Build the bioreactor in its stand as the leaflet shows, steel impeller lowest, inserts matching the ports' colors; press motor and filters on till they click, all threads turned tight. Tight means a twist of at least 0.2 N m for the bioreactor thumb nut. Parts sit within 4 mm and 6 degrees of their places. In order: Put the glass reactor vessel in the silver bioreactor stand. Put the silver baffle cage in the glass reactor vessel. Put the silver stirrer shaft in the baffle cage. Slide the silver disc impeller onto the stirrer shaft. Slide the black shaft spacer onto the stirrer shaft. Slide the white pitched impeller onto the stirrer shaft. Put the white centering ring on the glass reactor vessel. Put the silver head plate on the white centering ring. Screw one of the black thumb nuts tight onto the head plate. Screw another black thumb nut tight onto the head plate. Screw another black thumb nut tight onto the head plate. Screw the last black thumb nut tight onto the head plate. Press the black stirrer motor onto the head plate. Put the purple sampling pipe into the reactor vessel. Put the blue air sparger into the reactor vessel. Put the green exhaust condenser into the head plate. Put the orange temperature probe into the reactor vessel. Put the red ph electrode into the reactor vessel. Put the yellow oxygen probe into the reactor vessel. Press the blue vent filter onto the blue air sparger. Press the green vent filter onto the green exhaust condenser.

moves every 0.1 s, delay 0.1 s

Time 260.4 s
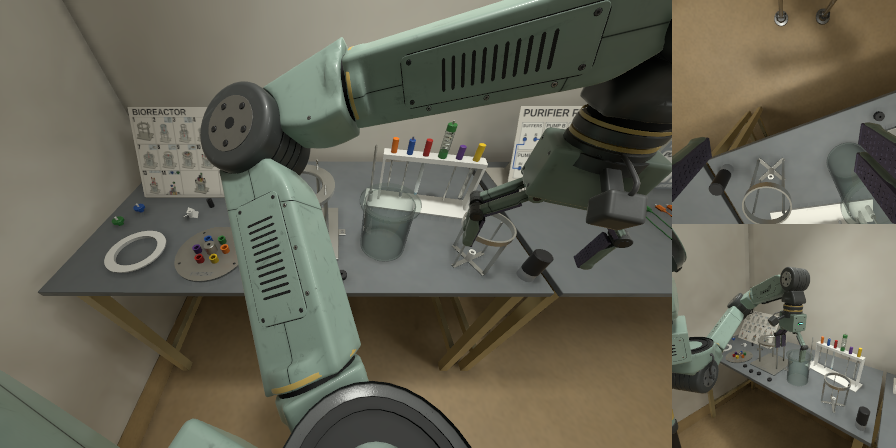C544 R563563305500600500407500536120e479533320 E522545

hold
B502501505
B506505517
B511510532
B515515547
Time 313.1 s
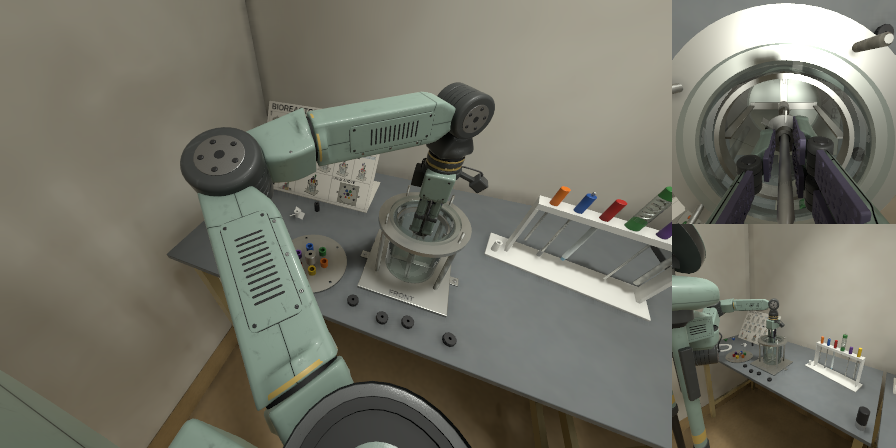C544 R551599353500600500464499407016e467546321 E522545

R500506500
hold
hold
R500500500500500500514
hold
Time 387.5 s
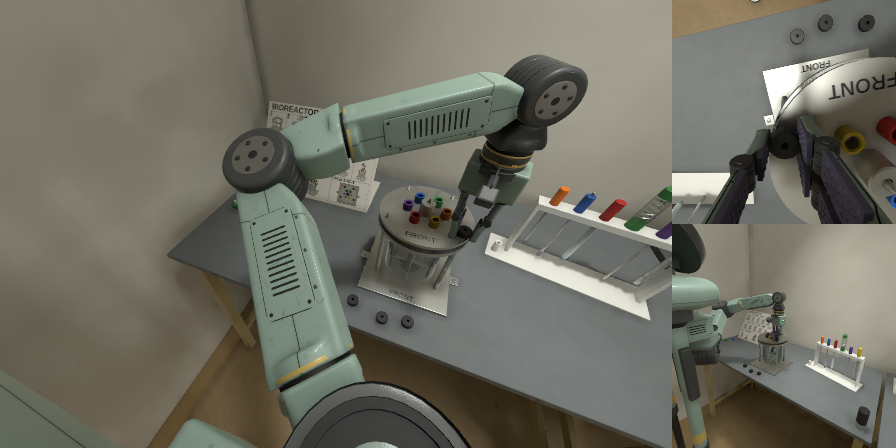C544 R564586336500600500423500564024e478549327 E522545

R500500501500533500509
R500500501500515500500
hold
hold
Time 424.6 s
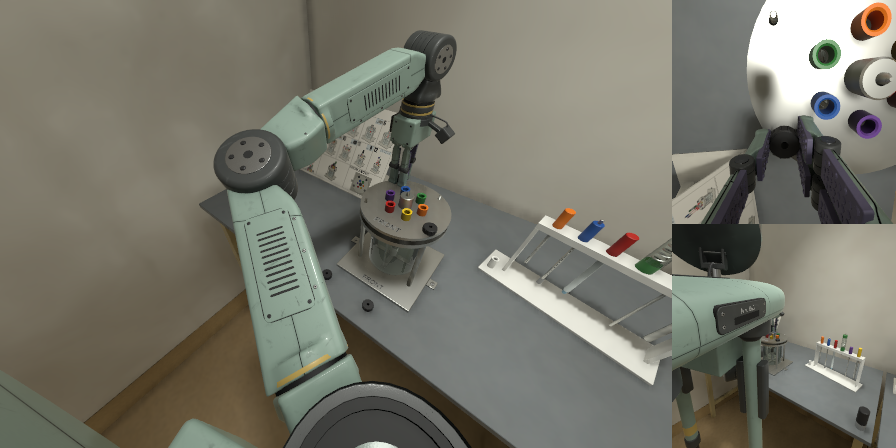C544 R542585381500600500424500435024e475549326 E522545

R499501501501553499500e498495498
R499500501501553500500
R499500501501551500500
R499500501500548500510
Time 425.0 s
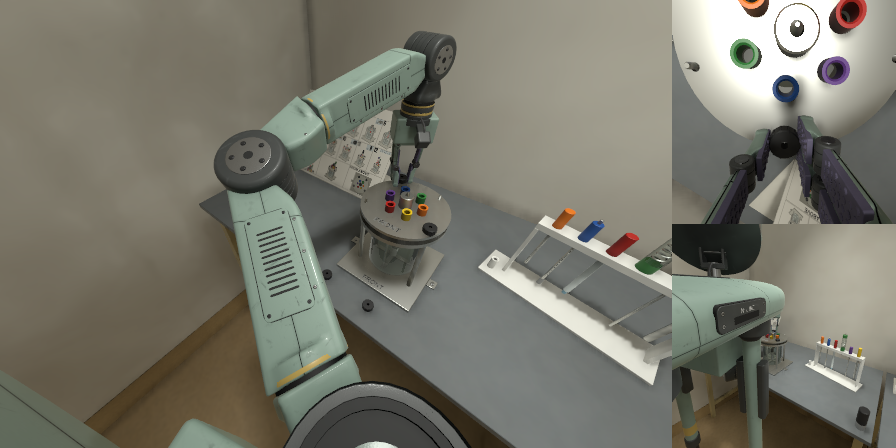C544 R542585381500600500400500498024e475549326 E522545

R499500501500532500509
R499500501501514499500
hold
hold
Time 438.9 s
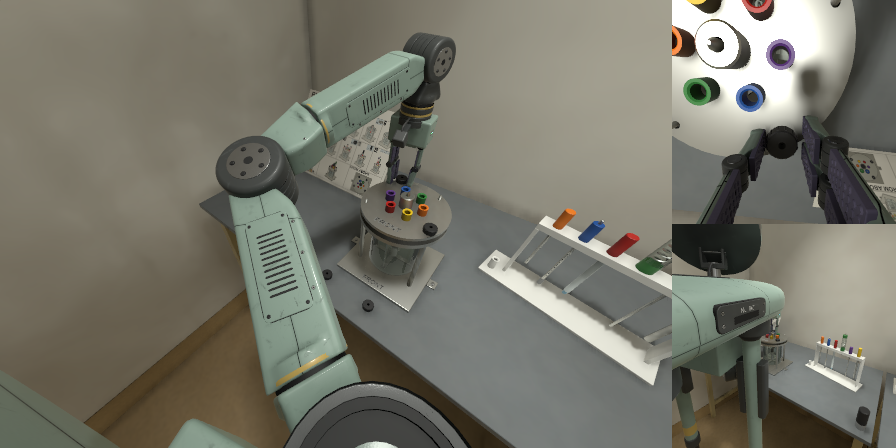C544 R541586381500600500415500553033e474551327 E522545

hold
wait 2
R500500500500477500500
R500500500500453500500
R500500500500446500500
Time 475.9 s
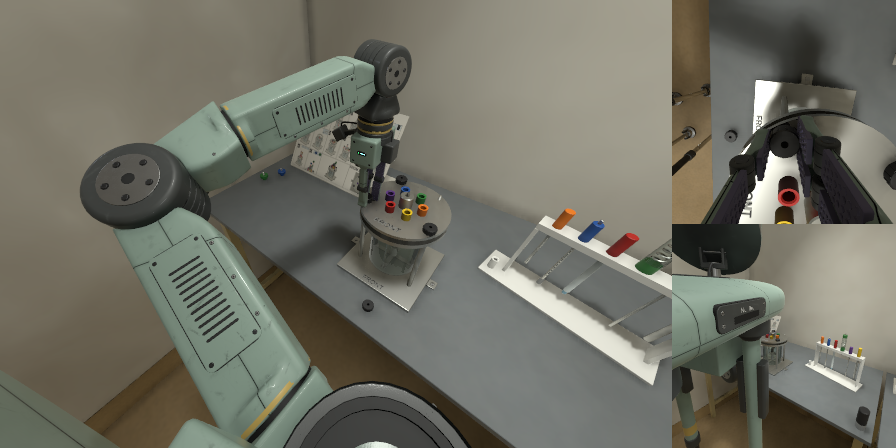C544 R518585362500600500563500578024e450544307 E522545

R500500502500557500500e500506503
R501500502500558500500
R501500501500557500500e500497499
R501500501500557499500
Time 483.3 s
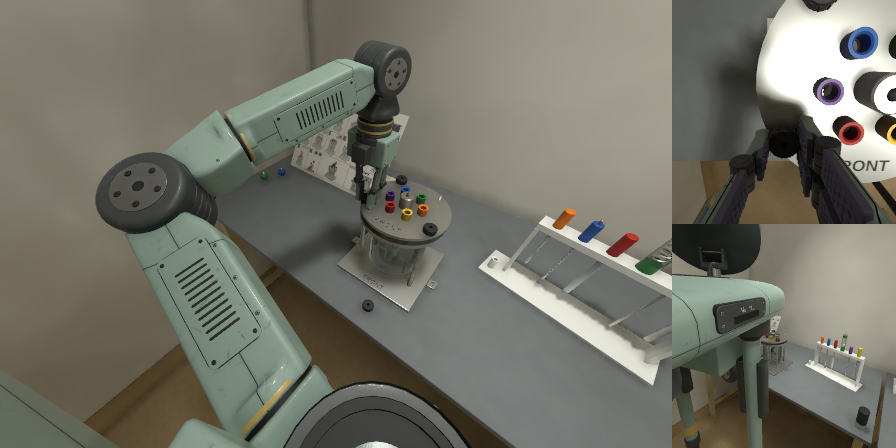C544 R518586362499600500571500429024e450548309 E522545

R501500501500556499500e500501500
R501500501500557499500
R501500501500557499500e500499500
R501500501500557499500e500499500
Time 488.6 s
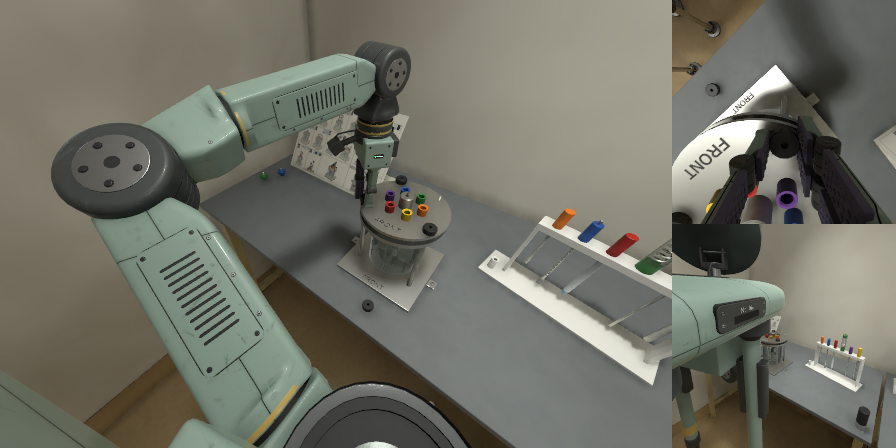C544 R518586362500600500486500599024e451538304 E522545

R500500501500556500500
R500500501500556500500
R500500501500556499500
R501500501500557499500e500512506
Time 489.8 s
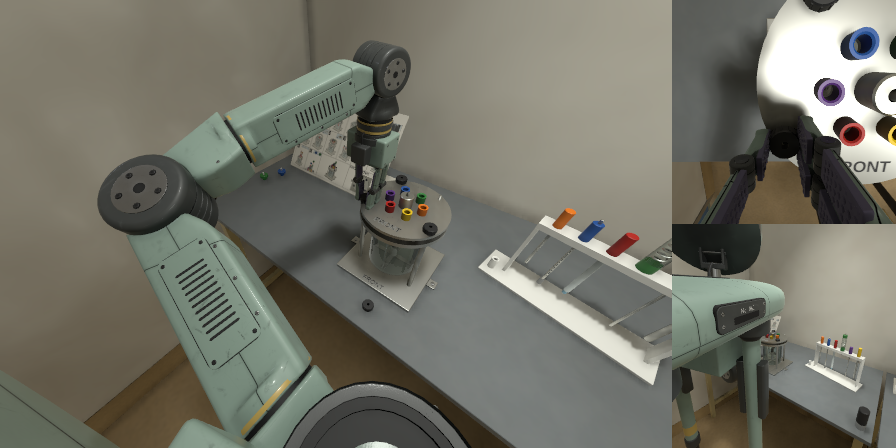C544 R518586362500600500571500430024e450549309 E522545

R501500500500557499500e500498499
R501500500500557500500e500500500
R501500500500555500500e500503502
R501500500500556500500e500500500
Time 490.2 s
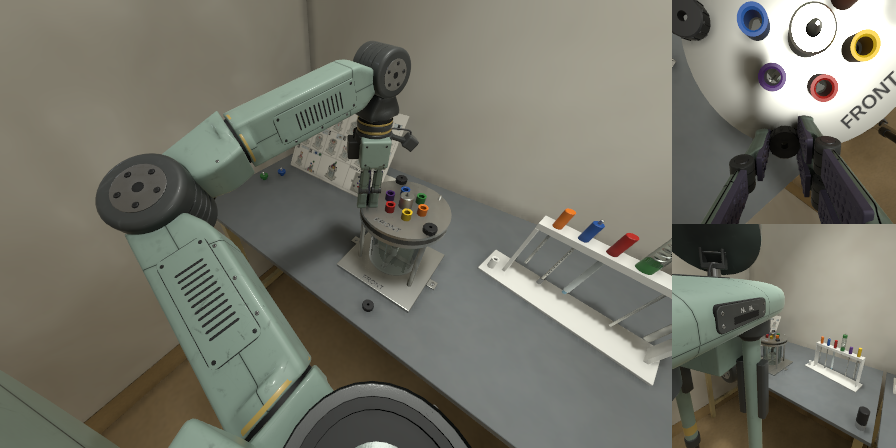C544 R518586362500600500494500400024e450549309 E522545

R501500500500555500500e500500500
R500500500500556500500e500498499
R500500500500555500500e500502501
R500500500500555500500e500498499
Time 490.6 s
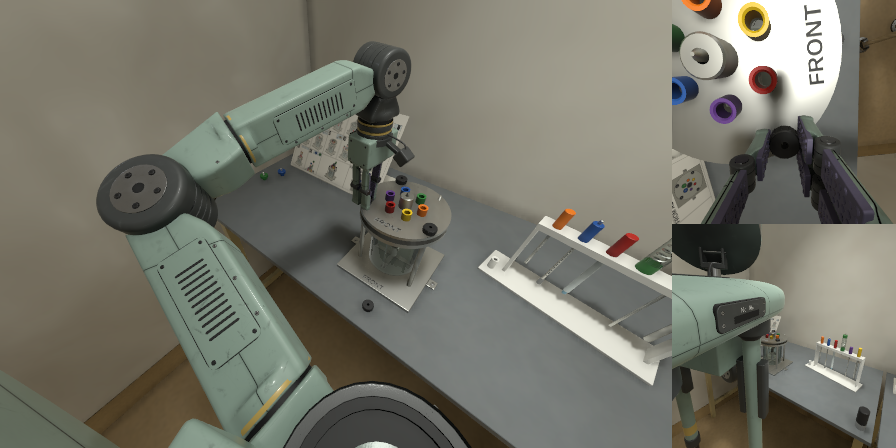C544 R518586362500600500422500437024e450549309 E522545

R500500500500556500500e500500500
R500500500500554500500e500502501
R500500500500542500500e501496499
R500500500500487500500e500500500
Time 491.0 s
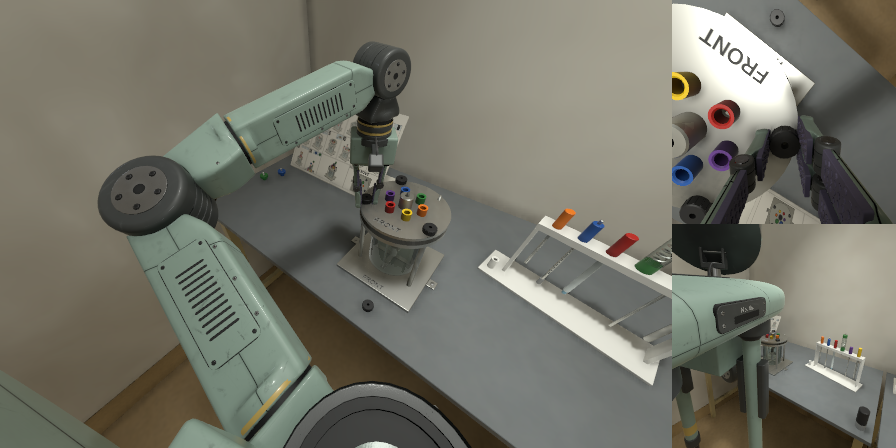C544 R519586362500600500401500510024e449549309 E522545

hold
hold
hold
hold
R500499500500512500500
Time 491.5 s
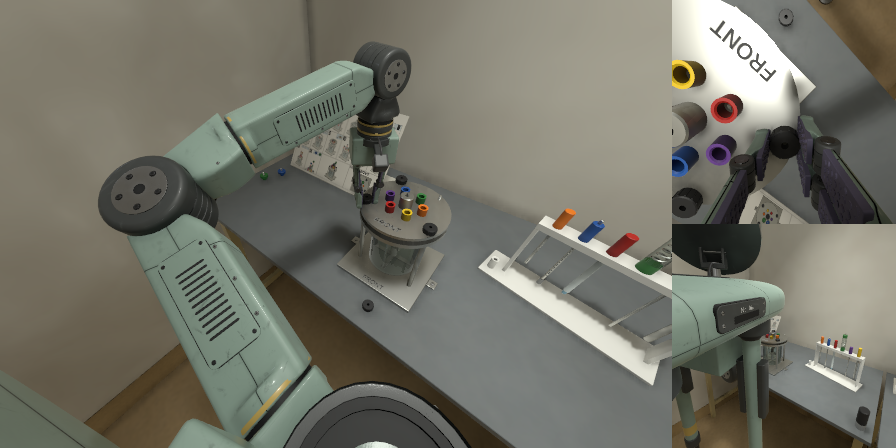C544 R519586362500600500400500492024e449549309 E522545

R500499500500525500500e500493497
R500499500500529500500
R500499500500526500500
R500499501500517500500
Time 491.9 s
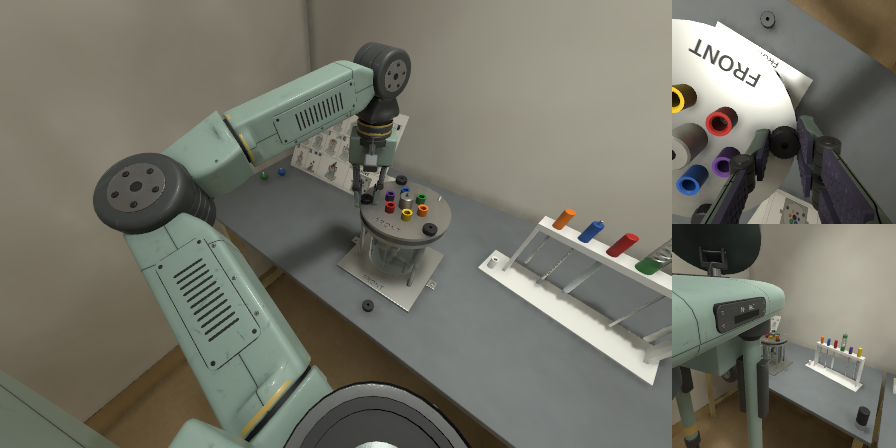C544 R518586362500600500402500520025e449549309 E522545

R500499501
hold
hold
R500499501501501500510
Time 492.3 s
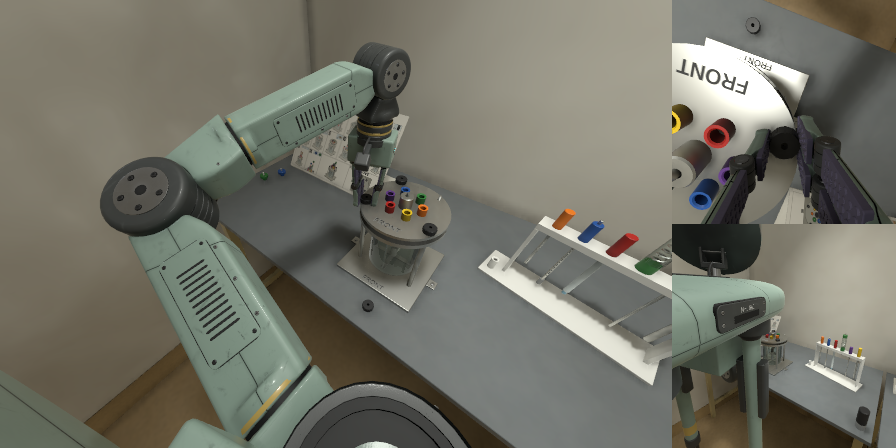C544 R518586362500600500406500533024e449550310 E522545

R500499501501501500509
hold
R500500500500500500500
R500497500e501495498
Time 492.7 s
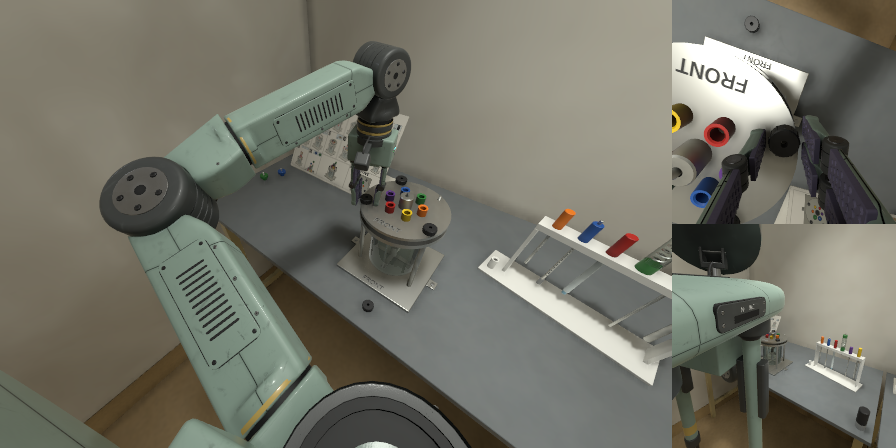C544 R518586362500600500406500534033e449550310 E522545

R500493500
R500485499500499500500
R499477499500497500500
R496477496500493500507
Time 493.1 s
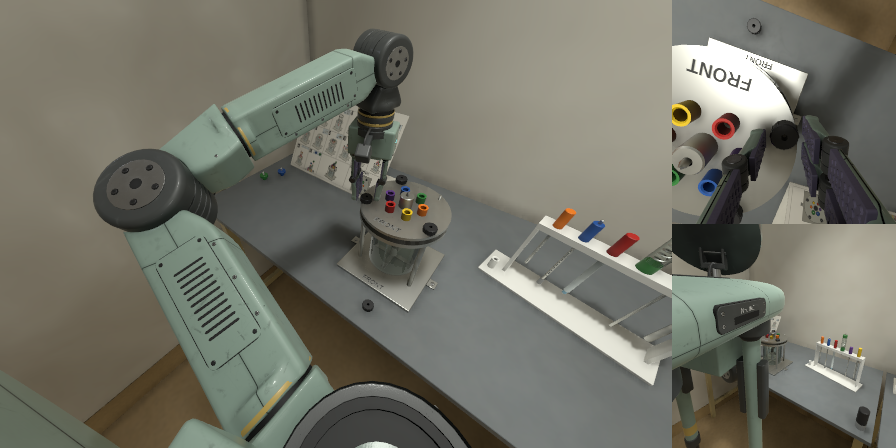C544 R518581362500600500406500533033e450547309 E522545

R492484490500488500500
R485495482500483500500
R479505474500479500500
R477513468499475500500
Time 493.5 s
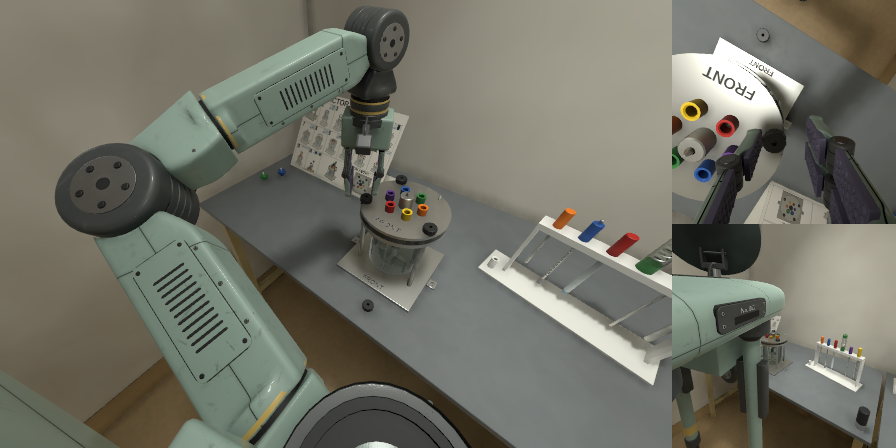C544 R514576356500600501401500512040e448543304 E522545

R479519465499472500500e474499465
R487522464499472500500e478497466
R498523464499473500500e485495471
R508523465499473500500e492495480
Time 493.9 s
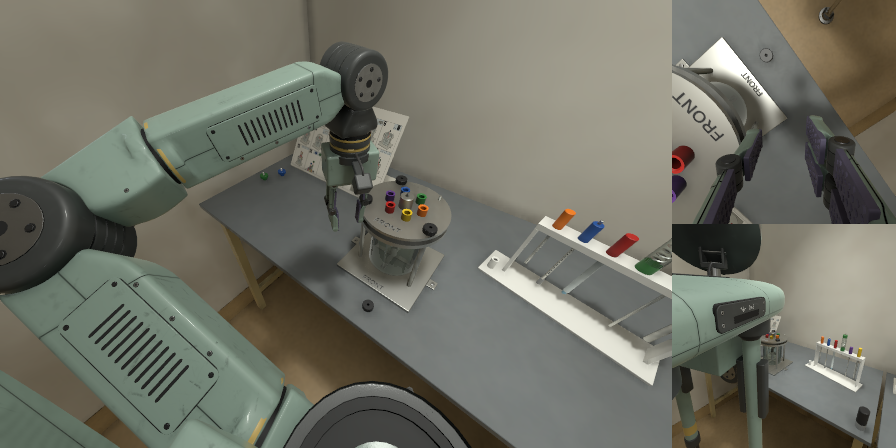C544 R507585341500600500404500472040e437543289 E522545

R518524465499472500500e495504495
R523526469500471500500e498507504
R521531476500472500500e500512511
R516538482499471499500e501511510
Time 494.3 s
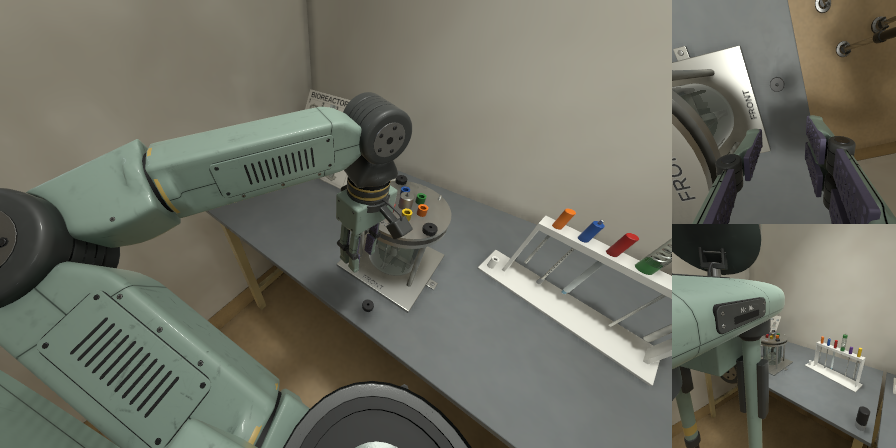C544 R514596327499600501424500435040e435542285 E522545

R513545486499470499500e499515511
R508544490500472499500e498521511
R505539495500475499500e499517509
R503531498500480500500
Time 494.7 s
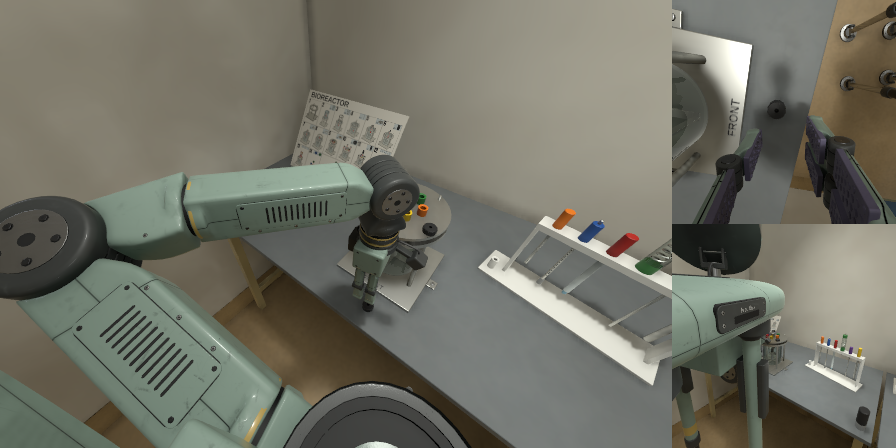C544 R519615322500600500458500409040e434549290 E522545

R501519499500488500500
R500510499500494500500
hold
R500501500501499500500
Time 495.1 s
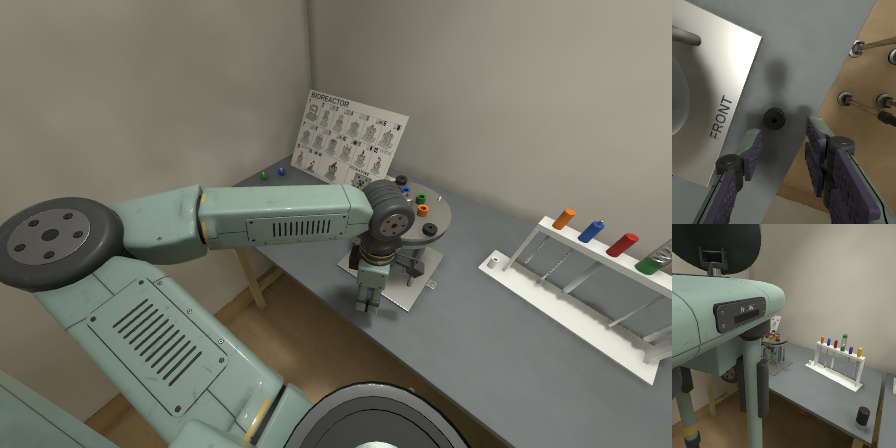C544 R520622321500600499474499403040e435552292 E522545

hold
hold
R500502502
R500505503
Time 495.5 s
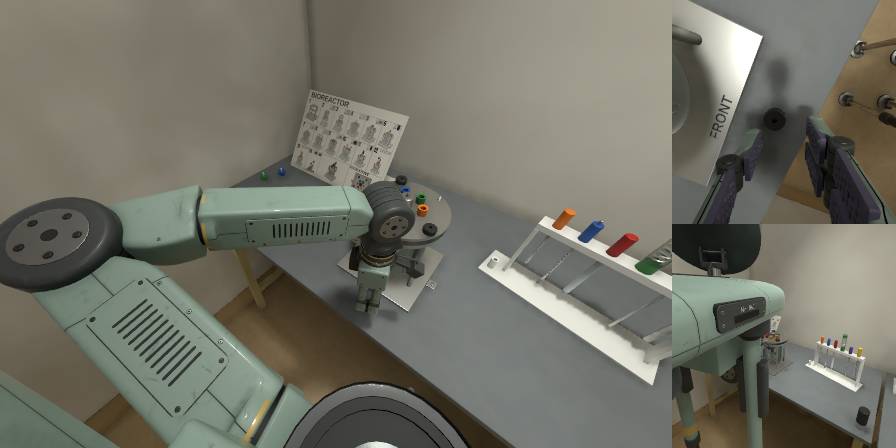C544 R520622321500600500475500403040e435551292 E522545

R502511505
R503516506500501499500
R502519505
R501520503
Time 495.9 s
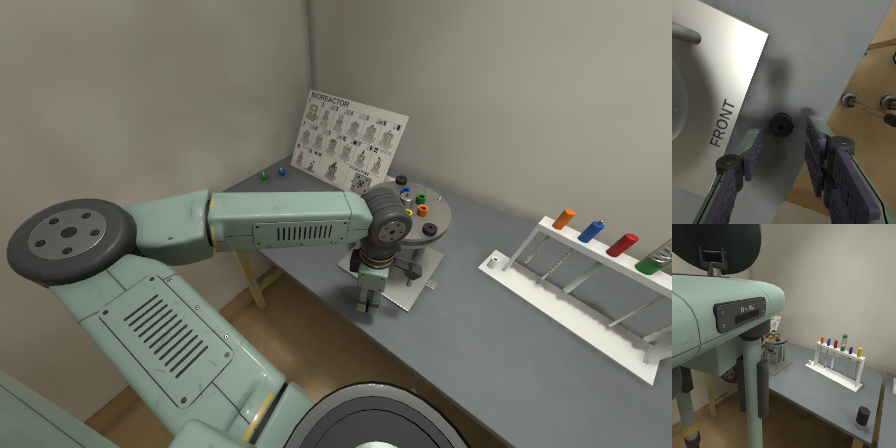C544 R520628323500600500474500404040e435554294 E522545

R501518502
R501514501
R500510500
R499507499
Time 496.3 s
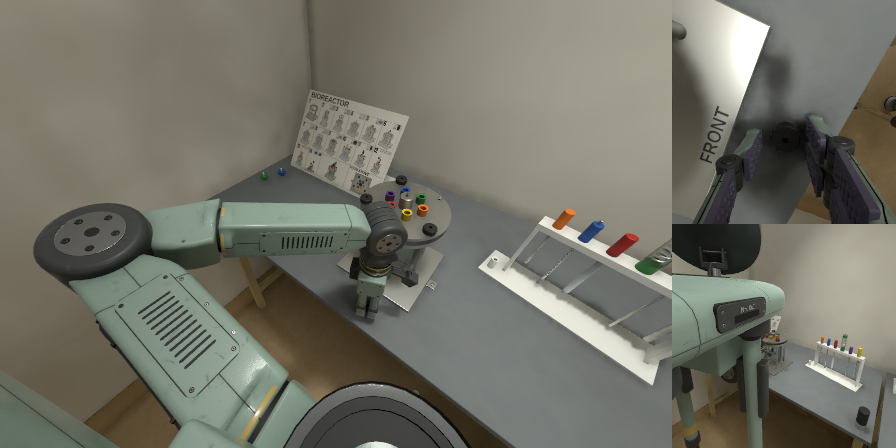C544 R521635324500600500474500404040e436557297 E522545

hold
R500501500
hold
R500500500500500500475
hold
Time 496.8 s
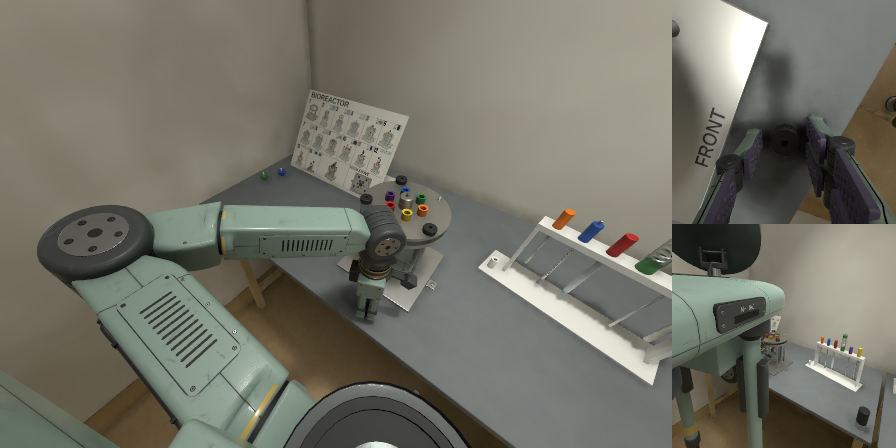C544 R521637324500600500474501404040e436558297 E522545

hold
hold
hold
hold
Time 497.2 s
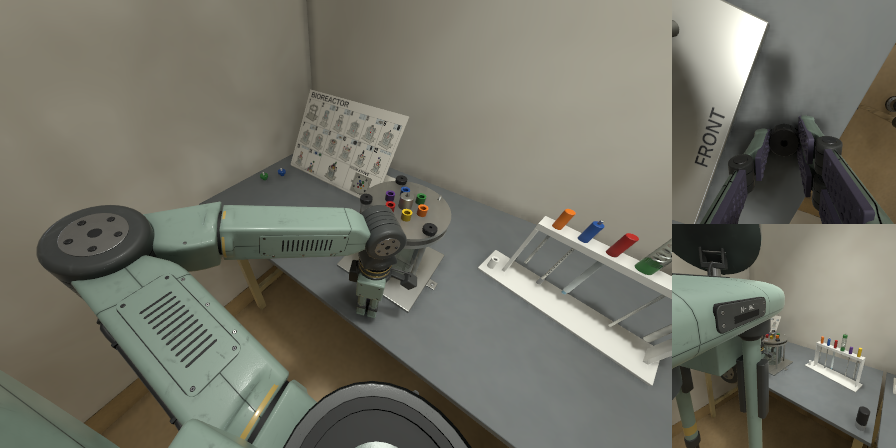C544 R520637324500600500474501404026e436558297 E522545

hold
hold
hold
hold
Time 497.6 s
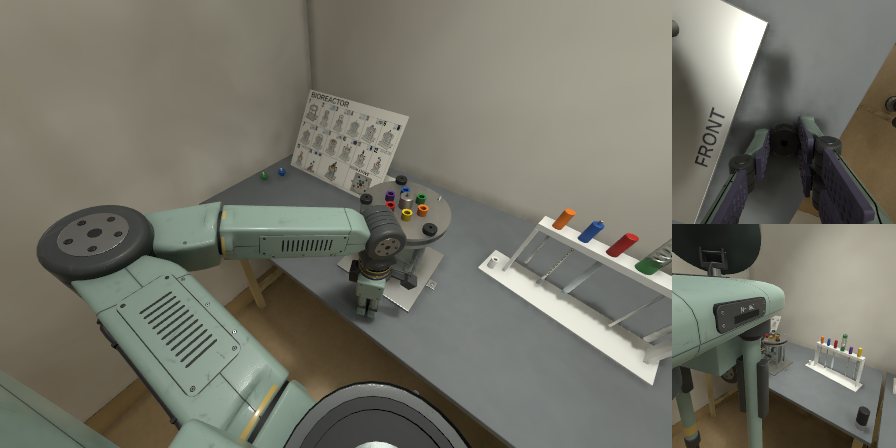C544 R520637324500600500474501404025e436558297 E522545

R499496497
R497491494
R497485491500494500500
R499479489499487500500
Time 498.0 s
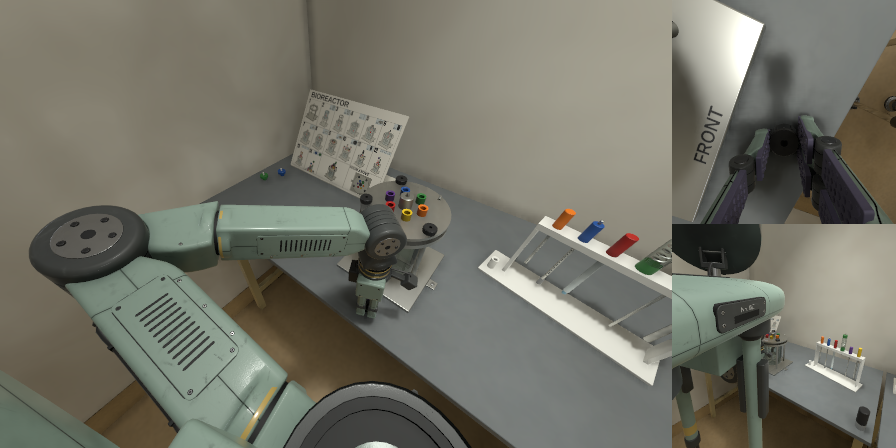C544 R520635323501600500474501404025e435557295 E522545

R508473490499478500500
R518469492500471500500e512479507
R525467495500467500500e516488517
R527467497499465500500e519489520
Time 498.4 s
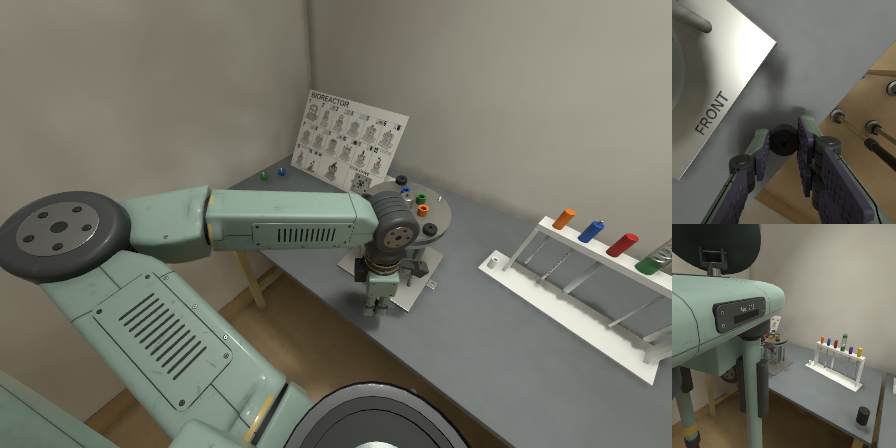C544 R523623319500600501505501400025e437549294 E522545

R527467500499464500500e523492523
R528467503500464500500e523495524
R528467507500464500500e523496524
R527468511500465500500e525496523
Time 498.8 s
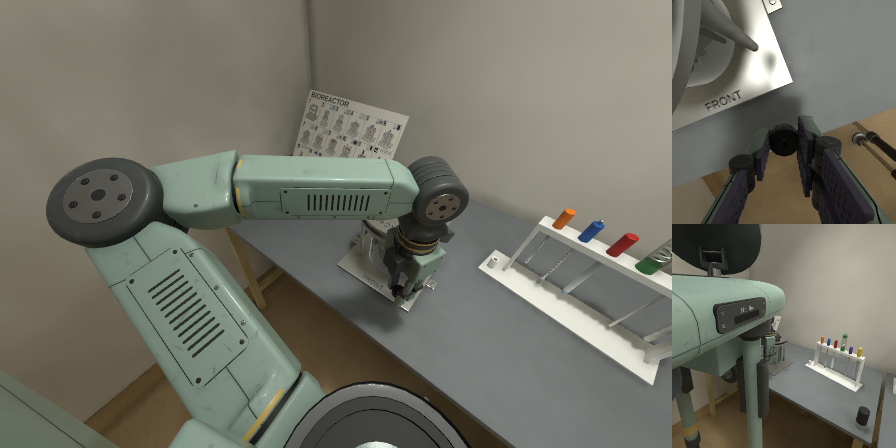C544 R535609318500600501555500416025e446546304 E522545

R527469514500464500500e527496523
R528470514500464500500e529494521
R530472512500465500500e531493520
R532473511500465500500e533488516
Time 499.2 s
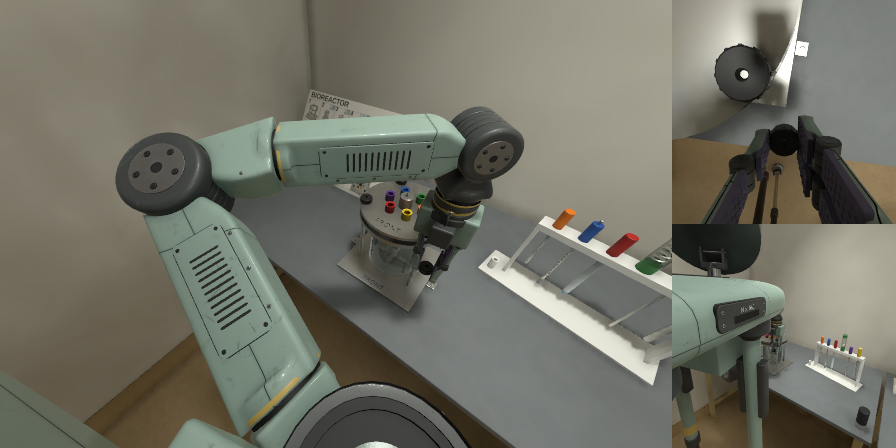C544 R547595324500600500590500456025e457543313 E522545

R530475513501466500500e532490514
R526477518501466500500e528491511
R520481527500466500500e524497511
R513486535500466500500e518498508
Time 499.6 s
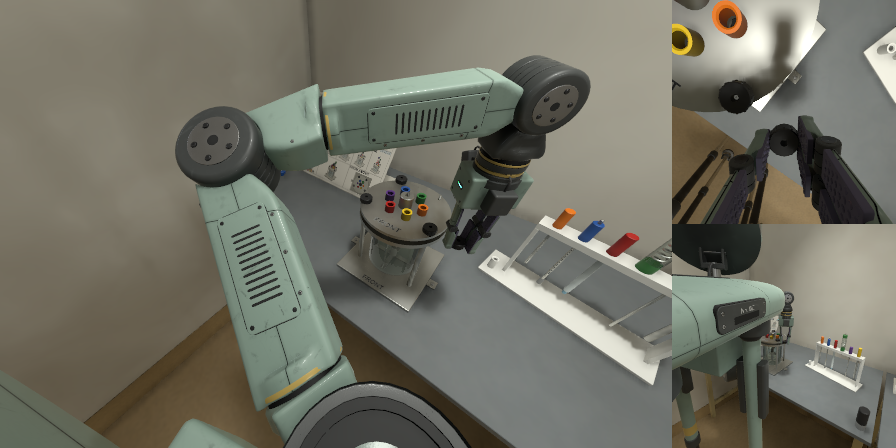C544 R560583330499600500600501507025e472539320 E522545

R506491540501465500500e513494502
R501494542501465500500
R497496543501465499500e508499503
R496498543501466500500e508507507
